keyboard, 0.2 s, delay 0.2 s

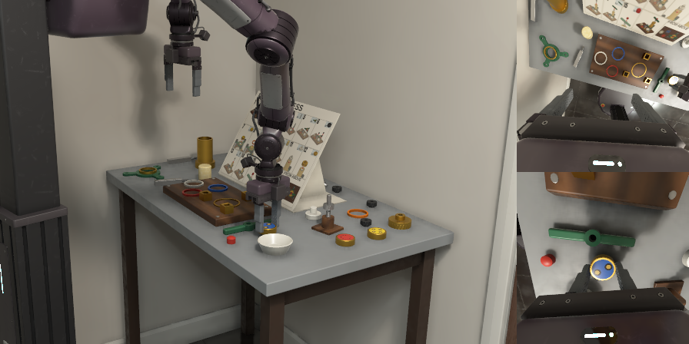R 32 603 1548, 0 100 0, 71 0 70, 46. L -207 312 1835, 0 100 0, 70 0 -72, 110. Base. Camera 630, 0 29 96, 100 -2 0

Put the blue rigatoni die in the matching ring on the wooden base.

R> a11 r38 s9 q6 x10
